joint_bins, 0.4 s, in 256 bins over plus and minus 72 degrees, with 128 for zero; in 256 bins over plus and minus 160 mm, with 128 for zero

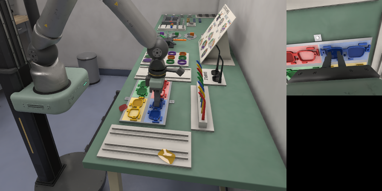R joints 15 33 13 109 -11 39 4, 527 -39 29, 0 0 -100, 0 -100 0, 18. Torso joints 480. Camera 622 -803 522, -17 84 -51, 98 18 -3

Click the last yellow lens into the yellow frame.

141 126 130 122 136 134 118 91 129
